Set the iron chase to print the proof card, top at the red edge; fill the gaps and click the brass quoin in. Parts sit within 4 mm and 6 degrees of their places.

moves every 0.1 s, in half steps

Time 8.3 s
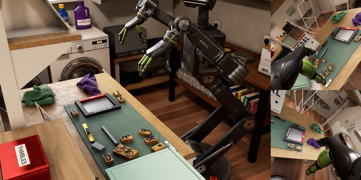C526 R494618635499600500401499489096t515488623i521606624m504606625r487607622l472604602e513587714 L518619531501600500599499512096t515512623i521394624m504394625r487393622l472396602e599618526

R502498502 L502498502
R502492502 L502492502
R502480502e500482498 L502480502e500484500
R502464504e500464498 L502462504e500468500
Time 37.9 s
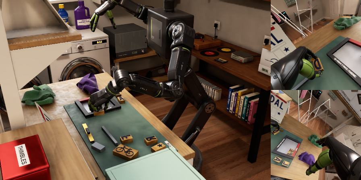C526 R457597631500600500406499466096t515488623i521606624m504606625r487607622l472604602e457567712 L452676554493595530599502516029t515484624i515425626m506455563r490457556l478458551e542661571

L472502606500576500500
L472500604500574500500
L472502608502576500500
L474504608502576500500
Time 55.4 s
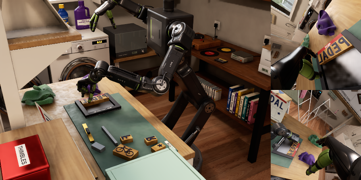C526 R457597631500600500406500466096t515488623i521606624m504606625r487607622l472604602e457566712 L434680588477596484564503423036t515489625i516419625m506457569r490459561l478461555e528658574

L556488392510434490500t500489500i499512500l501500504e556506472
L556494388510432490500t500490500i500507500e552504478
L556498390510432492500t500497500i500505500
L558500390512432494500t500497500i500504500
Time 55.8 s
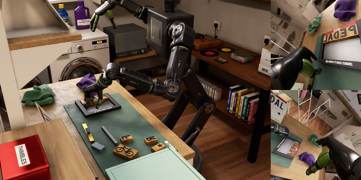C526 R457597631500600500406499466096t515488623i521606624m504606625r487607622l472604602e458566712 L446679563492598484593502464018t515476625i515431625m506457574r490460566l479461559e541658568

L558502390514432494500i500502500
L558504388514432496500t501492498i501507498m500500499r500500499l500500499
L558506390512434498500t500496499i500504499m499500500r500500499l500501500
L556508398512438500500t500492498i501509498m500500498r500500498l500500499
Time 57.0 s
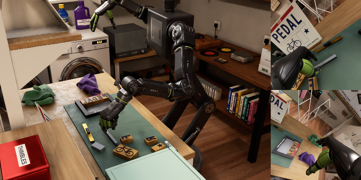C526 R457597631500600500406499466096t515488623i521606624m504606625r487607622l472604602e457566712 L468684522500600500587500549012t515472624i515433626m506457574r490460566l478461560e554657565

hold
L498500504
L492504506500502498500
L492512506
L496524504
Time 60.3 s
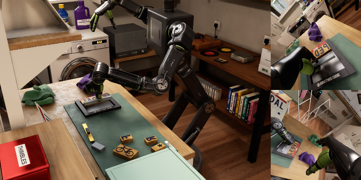C526 R457597631500600500406499466096t515488623i521606624m504606625r487607622l472604602e458566712 L448681590500600499547500412001t515466625i516444626m506455563r490458556l478459551e527655573

hold
hold
hold
L502510504498496506500
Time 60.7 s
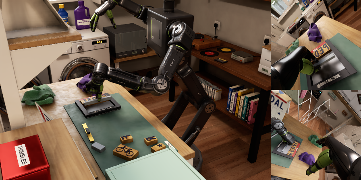C526 R457597631500600500406499466096t515488623i521606624m504606625r487607622l472604602e458566712 L448682590499600500547500412001t515466625i516444626m506455563r490458556l478459551e526655573

L502520504498494510500
L504520502498496508500
L504512502498500506500
L506506504
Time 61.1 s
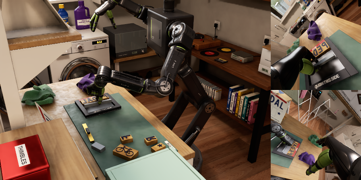C526 R457597631500600500406499466096t515488623i521606624m504606625r487607622l472604602e458567712 L448686590494600498548502413001t515466625i516444626m506455563r490458556l478459551e531659574

L508502506498500500500
L506504506500500498500
L502506504502500496500
L500508502502500494500
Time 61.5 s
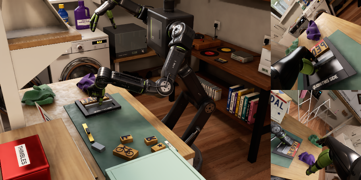C526 R457597631500600500406499466096t515488623i521606624m504606625r487607622l472604602e458567712 L449688591496600499548501413001t515466624i516444626m506455563r490458556l478459551e531659574

L498506502502500494500
L498506502504500494500
L500504500
L500502502502500498500
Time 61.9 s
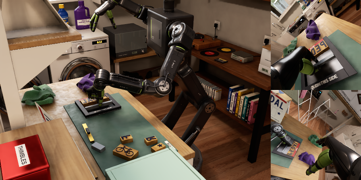C526 R457597631500600500406499466096t515488623i521606624m504606625r487607622l472604602e458567712 L449689590499600501549501413001t515466625i516444626m506455563r490458556l478459551e529659574

L500502502
L500500502
L500498502498500500500
hold
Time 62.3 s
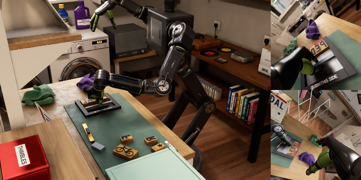C526 R457597631500600500406499466096t515488623i521606624m504606625r487607622l472604602e458567712 L448690590500600501548501413001t516466625i516444626m506455563r490458556l478459551e529659575

hold
Lt501495499i501505499
Lt500499500i500499500
Lt500502500i500498500
Lt500504500i499496500
Lt500509499i499489499m500500502r500501502l500501501
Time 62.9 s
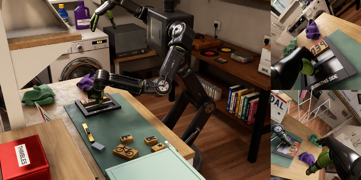C526 R457597631500600500406499466096t515488623i521606624m504606625r487607622l472604602e458567712 L448690590500600501549501413006t516469625i516441626m506455563r490458556l478459551e529658575

Li499491499m500501505r500503503l500501504
Lt499502500m500501504r500501506l500501503
Li500499500m500501507r500500504l501501505
L502496502506500504500t499500500i500498500r500501503l501501504
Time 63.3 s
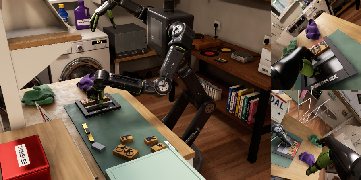C526 R457597631500600500406499466096t515488623i521606624m504606625r487607622l472604602e458567712 L448690591499600501548502413014t515474625i515433625m507457570r490460562l479460556e529659575

L504496502518502512500t500501500m500500505r500500502l501501504
L504494500528504516500t500504500i499496500r500500502l500500502
L504494498532502518500m500500502r500500502l500500502
L502494500530500518500t501505500i500496500r500500502l500500501
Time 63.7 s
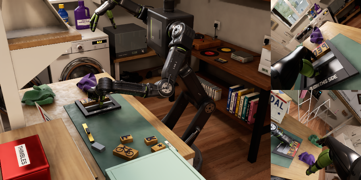C526 R457597631500600500406499466096t515488623i521606624m504606625r487607622l472604602e458567712 L448689591488597522546525415019t515477624i515429625m507457574r490460565l479461559e532661575

L502496504528500516500t500504500r500500502
L500494508524500514500t500504500i500497500
L496494510518500510500i500498500
L494496514510500504500
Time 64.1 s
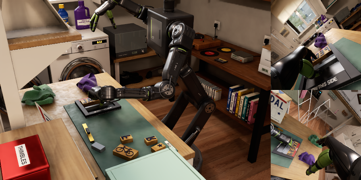C526 R457597631500600500406499466096t515488623i521606624m504606625r487607622l472604602e458567712 L447688593479590538543543420025t515481624i515425625m507457574r490460566l479461560e534664578

L492498520504500502500
L490498522
L490498524
L490496522
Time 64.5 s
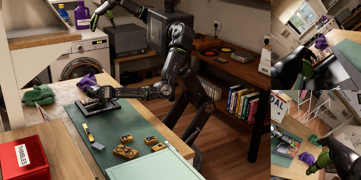C526 R457597631500600500406499466096t515488623i521606624m504606625r487607622l472604602e458567712 L445688597479590539542544421026t515482624i515425625m507457574r490460566l479461560e532665580

L492498520
L494498516
L496496514
L498496510
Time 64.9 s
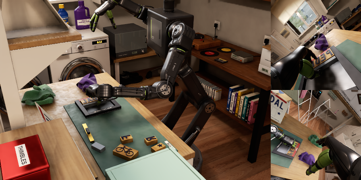C526 R457597631500600500406499466096t515488623i521606624m504606625r487607622l472604602e458567712 L443688600479590539542544421026t515482624i515425625m507457574r490460566l479461560e531665581

hold
L500498504
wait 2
L504492498
L506486494
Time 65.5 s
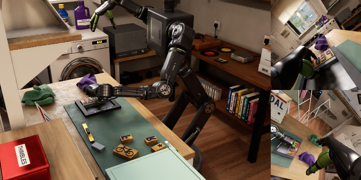C526 R457597631500600500406499466096t515488623i521606624m504606625r487607622l472604602e458567712 L444687599479590539542544421026t515482624i515425625m507457574r490460566l479461560e531665581

L508470492
L512456488498500500500
L536458460492498500500
L560470430488496500500
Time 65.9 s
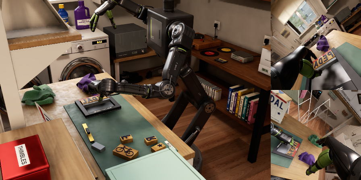C526 R457597631500600500406500466096t515488623i521606624m504606625r487607622l472604602e458567712 L449680592478591535543541420026t515482624i515425625m507457574r490460566l479461560e534664577

L574484414488494502500
L578488408486494502500
L580492404484494500500
L578494406484494500500
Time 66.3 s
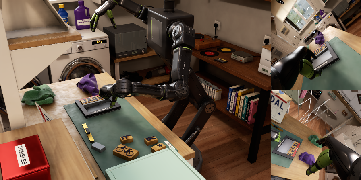C526 R457597631500600500406499466096t515488623i521606624m504606625r487607622l472604602e458567712 L464678573476594525546534418026t515482624i515425625m507457574r490460566l479461560e549660568

L578498406484494500500
L580498406486494500500
L580498404486494500500
L580500404484494500500
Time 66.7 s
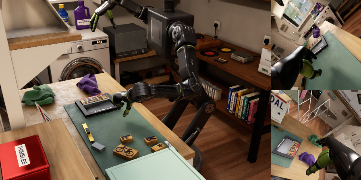C526 R457597631500600500406499466096t515488623i521606624m504606625r487607622l472604602e457567712 L483678549474596512551524417026t515482624i515425625m507457574r490460566l479461560e563655562

L578502406484494500500
L578502406484494500500
L578504404484494500500
L576506406484494498500
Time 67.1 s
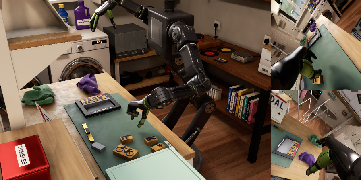C526 R457597631500600500406499466096t515488623i521606624m504606625r487607622l472604602e457567712 L500679526473596500554515417026t515482624i515425625m507457574r490460566l479461560e572648558

L578506406484494498500
L578508408484494500500
L572510414484494500500
L564510422486494498500
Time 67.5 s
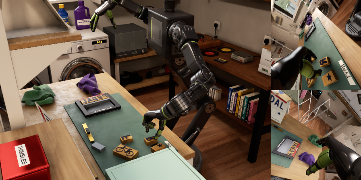C526 R457597631500600500406499466096t515488623i521606624m504606625r487607622l472604602e457567712 L516682506473596488558506419026t515482624i515425625m507457574r490460566l479461560e575641554

L550512440488496498500
L532510462492496498500
L516504484
hold
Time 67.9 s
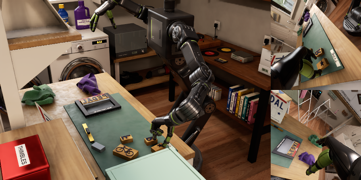C526 R457597631500600500406499466096t515488623i521606624m504606625r487607622l472604602e457567712 L522684498474595484560503420026t515482624i515425625m507457574r490460566l479461560e573637552

L502498504
hold
hold
L496504506498502500500
L494510506
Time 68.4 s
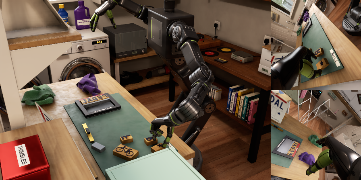C526 R457597631500600500406499466096t515488623i521606624m504606625r487607622l472604602e457567712 L522685498474595483559502419026t515482624i515425625m507457574r490460566l479461560e573637552

L496516506
L500520504
L502518504
L502514504t500494500i500505500
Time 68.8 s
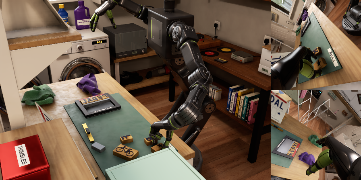C526 R457597631500600500406499466096t515488623i521606624m504606625r487607622l472604602e457567712 L521689498474595483559502419026t515482624i515425625m507457574r490460566l479461560e571638553

hold
Lt500494500i500505500
Lt500495500i500505500
Lt500496500i500505500
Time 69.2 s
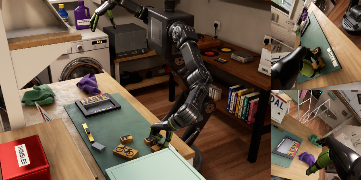C526 R457597631500600500406499466096t515488623i521606624m504606625r487607622l472604602e457567712 L521690498474595483559502419015t515475625i515431626m507457574r490460566l479461560e571639553

Lt500496500i500505500
Lt500496499i500504499
Lt501490497i501510497m500500498r500499498l500500498
Lt501483495i502516495m500500497r500500497l501500497
Lm500500497r500500497
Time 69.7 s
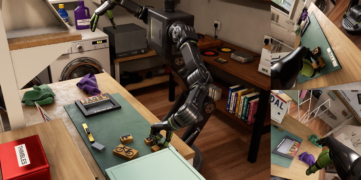C526 R457597631500600500406499466096t515488623i521606624m504606625r487607622l472604602e457567712 L521690498474595483559502419013t515473624i515433625m507457572r490460564l479461558e571639553

L500494504t501483495i502517495m500500497r500500497l501499497
L500474504i503517495m500500497r500500497
L498454508500498500500m500500497r500500497l500500498
L480442528500488500500m500500497r500500497l500500498
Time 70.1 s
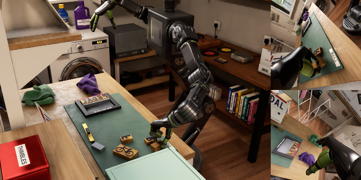C526 R457597631500600500406500466096t515488623i521606624m504606625r487607622l472604602e457567712 L521685498474595483559501420013t515473624i515433625m507457569r490460561l479460555e573638553

L456442550500478500500
L436456572500470500500m500500497r500499497l500499498
L420474584500462502500
L412484590502458502500
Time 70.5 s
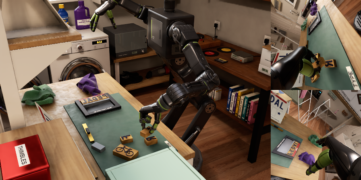C526 R457597631500600500406499466096t515488623i521606624m504606625r487607622l472604602e457567712 L508677512479595477576501435013t515473624i515433625m507457565r490459557l479459552e581645558

L412488590502458502500m500499498r499499499l500499499
L410492592500458502500
L412496590500458502500
L410496590500458502500m500499499r500498499e456532512
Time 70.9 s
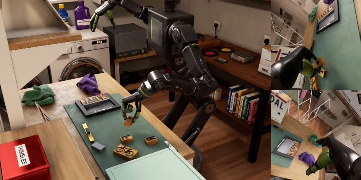C526 R457597631500600500406500466096t515488623i521606624m504606625r487607622l472604602e457567712 L491676528486595472591501458013t515473624i515433625m507456563r490458557l478458552e580652562

L408498592500458502500e434538516
L410500590500458502500e418540520
L412502588502456502500e402544530
L412502588500456502500e388542542
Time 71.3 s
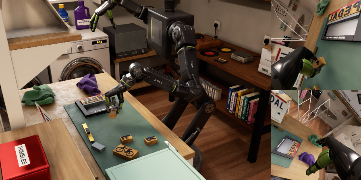C526 R457597631500600500406499466096t515488623i521606624m504606625r487607622l472604602e457567712 L469676550497595469600501494013t515473624i515433625m507455563r490457556l478458551e562661567

L410502588500458500500e380536552
L410504590500458500500e378526564
L412506588500458500500e382518572
L418506582498460502500
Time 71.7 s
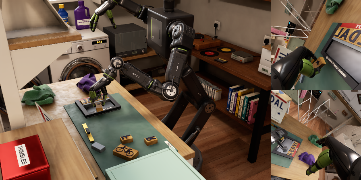C526 R457597631500600500406499466096t515488623i521606624m504606625r487607622l472604602e457566712 L449678569507595470597501526013t515473624i515433625m507455563r490457556l478458551e535667581

L428508574498464500500
L444508558498474500500
L464508538498482500500
L484506520
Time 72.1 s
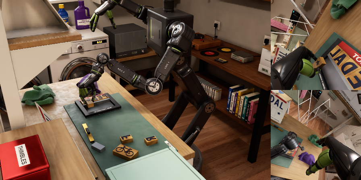C526 R457597632500600500406500466096t515488623i521606624m504606625r487607622l472604602e458566712 L437680582513595471589502546013t515473624i515433625m507455563r490457556l478458551e520666593

L496502506500498502500
hold
hold
hold
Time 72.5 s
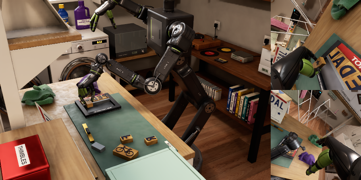C526 R457597631500600500406499466096t515488623i521606624m504606625r487607622l472604602e458566712 L436681582513595471588502547013t515473624i515433625m507455563r490457556l478458551e519666594

L502496502
L502502504
L502516508498500498500
L502526508
